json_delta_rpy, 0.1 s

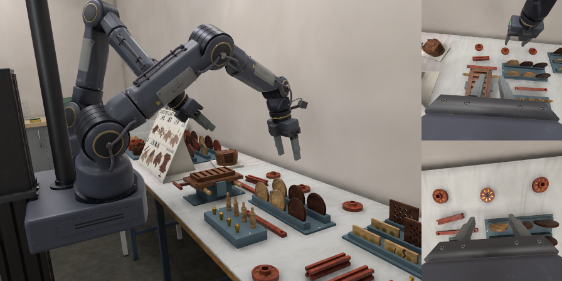R 651 -143 148, 19 0 -98, -1 -100 0, 76. L 418 -33 261, 71 0 -71, -1 -100 0, 31. Base. Camera -44 -1048 440, 41 89 -20, 90 -43 -8

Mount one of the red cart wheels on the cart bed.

{"right": {"position": {"x": 13.1, "y": 3.7, "z": -18.4}, "rotation": {"roll": 0.0, "pitch": -0.9, "yaw": -0.1}}}
